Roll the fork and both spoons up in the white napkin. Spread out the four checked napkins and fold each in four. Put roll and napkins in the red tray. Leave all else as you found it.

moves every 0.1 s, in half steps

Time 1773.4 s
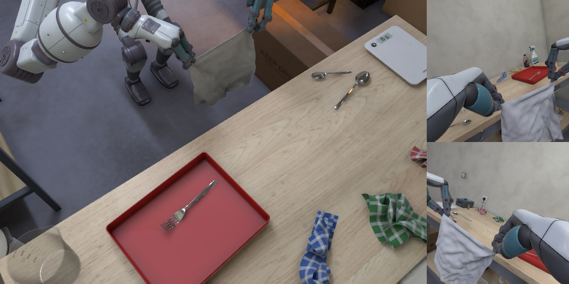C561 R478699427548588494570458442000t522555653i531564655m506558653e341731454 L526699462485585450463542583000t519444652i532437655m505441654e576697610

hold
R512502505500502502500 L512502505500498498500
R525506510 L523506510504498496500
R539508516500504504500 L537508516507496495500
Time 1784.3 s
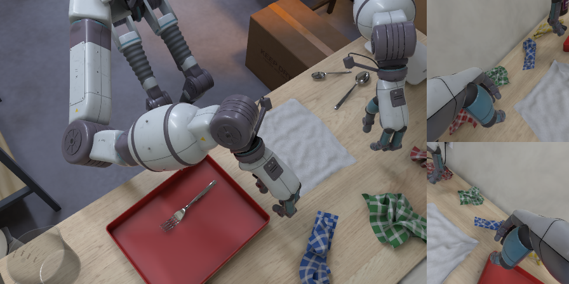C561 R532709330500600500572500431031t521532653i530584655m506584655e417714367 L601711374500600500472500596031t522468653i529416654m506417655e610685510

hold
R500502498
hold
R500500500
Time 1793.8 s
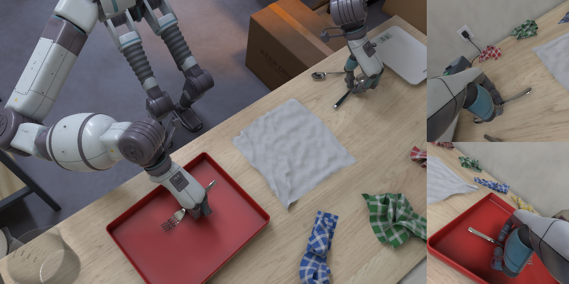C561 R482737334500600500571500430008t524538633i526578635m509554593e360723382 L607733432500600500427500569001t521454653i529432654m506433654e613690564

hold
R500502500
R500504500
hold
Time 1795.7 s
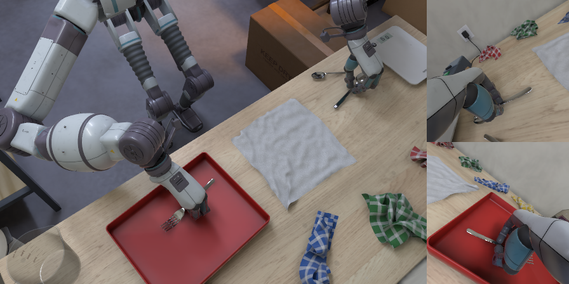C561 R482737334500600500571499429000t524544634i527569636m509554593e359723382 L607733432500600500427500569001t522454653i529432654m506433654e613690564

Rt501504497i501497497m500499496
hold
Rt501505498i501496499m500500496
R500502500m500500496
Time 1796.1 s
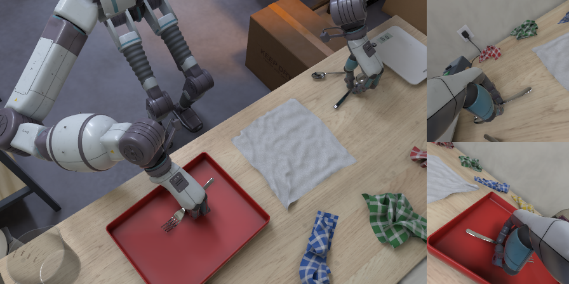C561 R482737334500600500571500429000t524545633i528568635m509554588e359724382 L607733432500600500427500569001t522454653i529432654m506433654e613690564

Rm500500496
Rm500500496
hold
Rm500500496
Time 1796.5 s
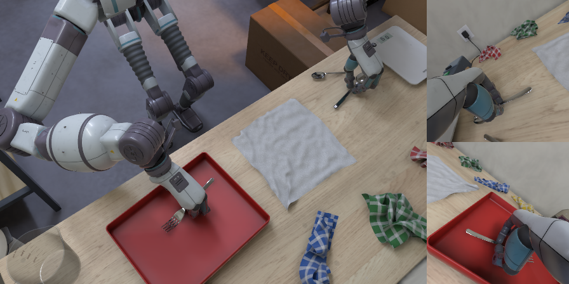C561 R482737334500600500571499429000t524545633i528568635m509554583e359724382 L607733432500600500427500569001t522454653i529432654m506433654e613690564

hold
Rm500501497
hold
hold
R500500500m500501499 L500498500
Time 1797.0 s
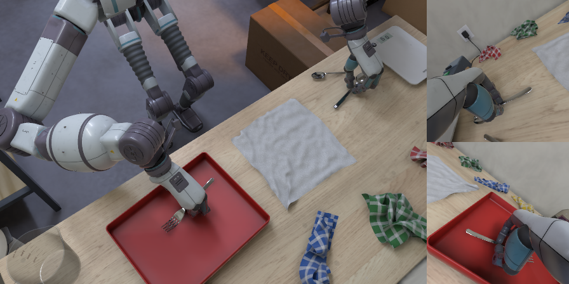C561 R482737334500600500571499429000t524545633i528568635m509555580e359724382 L607733432500600500427500569001t522454653i529432654m506433654e613690564

R500494500 L500494500
R500488500 L500490500
R500484500 L500488500
R500480500 L500488500e500490496
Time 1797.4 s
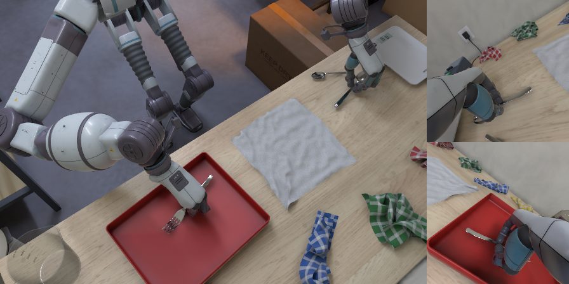C561 R482735334500600500571500430000t524545633i528568635m509556579e360723381 L607731432500600500427500569001t522454653i529432654m506433654e613689563

R500478500 L500486500e500490496
R500476500 L500484500e500492496
R500476500 L500484500e500494496
R502472500500498500500 L496482496500506500500
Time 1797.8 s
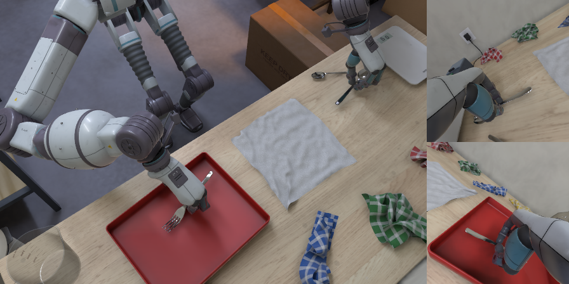C561 R482730334500600500571499430000t524546632i528567635m509556579e361721380 L607728432500600500427500569001t522454653i529432654m506433654e613688563

R504468498500496500500 L493478489500512500500
R506466499500496500500 L489476485500516500500
R506466501502496502500 L488476483500520500500
R506468501502496502500 L488480483500520500500
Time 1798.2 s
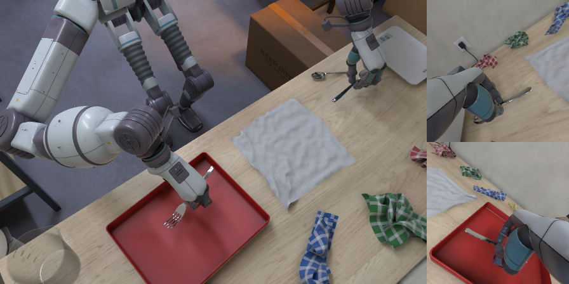C561 R483723334500600500573500432000t524546632i528567635m509556579e364719378 L604723429500600500437500578001t522454653i529432654m506433654e613687562

R504476500500496500500t500503499i500497499m500500501 L489484487500516500500
R504486500m500499502 L493490493
R500494500500498500500
Lt501485495
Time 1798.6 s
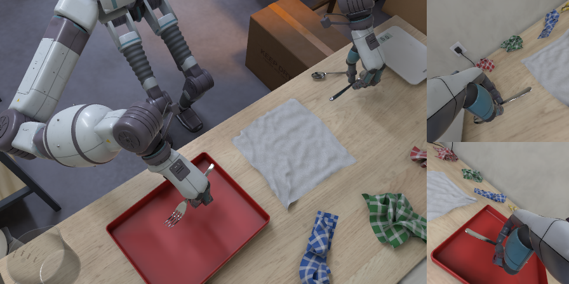C561 R483720334500600500574500433000t524546633i528567635m509555581e366718377 L603721427500600500441500581001t522454653i529432654m506433654e614686560

hold
L500500498500502500500
L496498496500508500500
L493498491500514500500
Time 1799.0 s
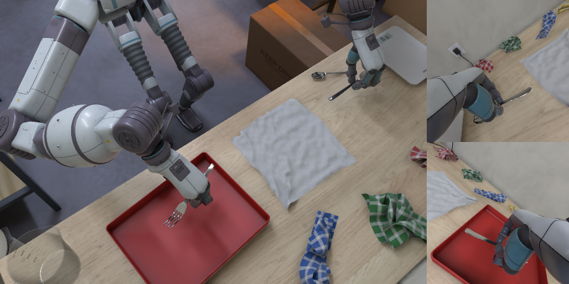C561 R483720334500600500574500433000t524546633i528567635m509555581e366718377 L603721427500600500444500583001t521454653i529432654m506433654e614686560

L489498489500518500500
L487498487500522500500
Rm500500502 L484498482500526500500
L484498480500528500500e503496494
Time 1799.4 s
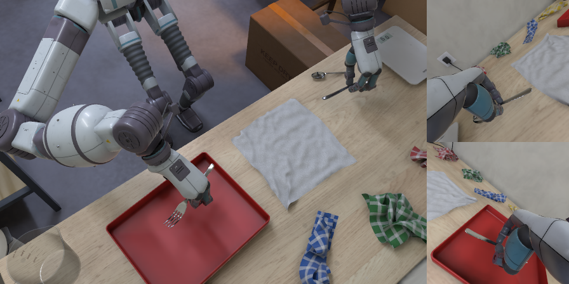C561 R483720334500600500574500433000t524546633i528567635m509555582e366718377 L600720423501600500459500591001t521454653i529432654m506433654e614687559

L480498478500532502500
L478496478500534502500
L478496478500534500500
L478496476498536500500i500509497m500502499
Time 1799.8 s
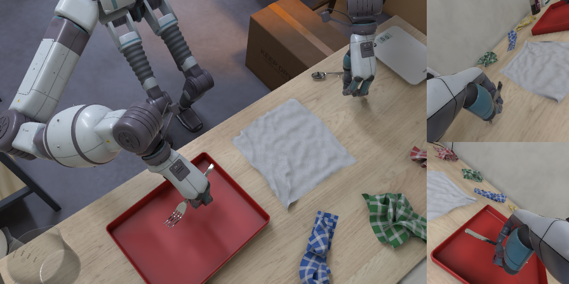C561 R483720334500600500574500433000t524546633i528567635m509555583e366719377 L595720419501600500482500598000t521448651i529435653m506437653e614687556

L478496476498538502500
L476498474500538502500t500503502i500499501m500499502
L476498474500538500500t500501502i500500501
L476498474500536500500e501500466
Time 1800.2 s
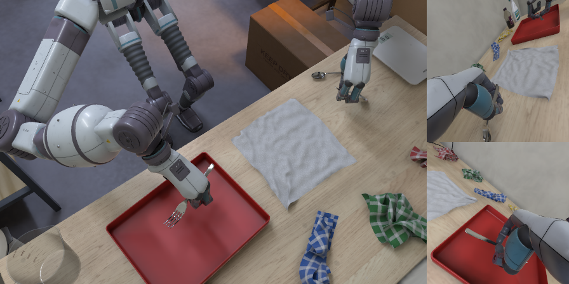C561 R483720334500600500574500433000t524546633i528567635m509555583e366719377 L590719413500600500511500599000t521451653i530434655m506436654e615688550

L476498476500536500500t501499500
R500500500 L476498476500534500500t501492498i500506498m500503499
L478502476500532500500t502486495i500510496m500505498
L480500476500532502500t502484494i499511495m500506497
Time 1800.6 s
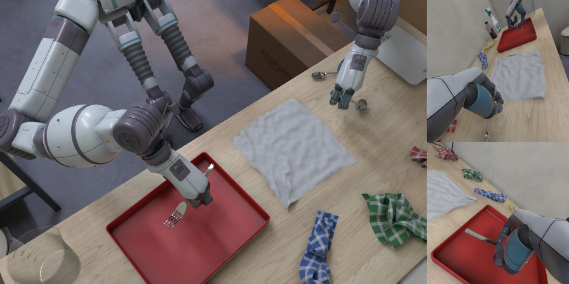C561 R484721334500600500574500433000t524546633i528567635m509555583e366719377 L585719408501600500535500594000t521448653i530436654m506438654e615689542

L478500478500532502500i499511496
L478502478500532500500m500503498
L478502478502532500500m500504498
L478502476502530500500t502489496i500509496m500503499e496500455
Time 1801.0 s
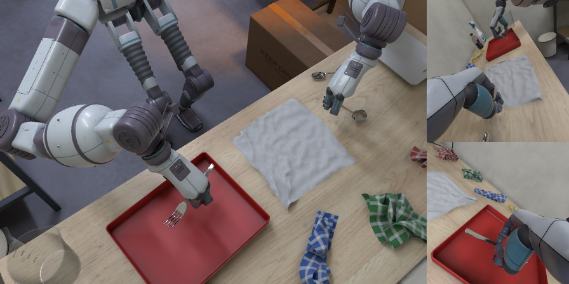C561 R483720334500600500574500433000t524546633i528567635m509555583e366719377 L580719404500600500556500583000t520448652i530436655m506439653e614691533

L478502476500530500500t502488496i500510496
L478502478500532500500t503486495i499511496m501503499
L476504478500532500500
L478504476500530500500t502487495i499510496m501502498
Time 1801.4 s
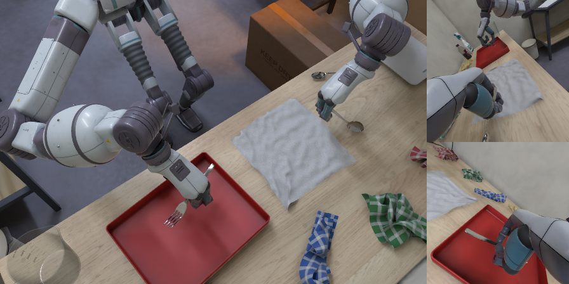C561 R484720334500600500574500433000t524546633i528567635m509555583e366719377 L575720399500600499573500568000t520448652i529436655m506439654e612692523

L476504476502530500500t503486495i500511495m500504498
L476502476502532500500t502491497i500508497m500502499
L476502476500532500500t502490497m500503499
L476504476500530500500e485498444
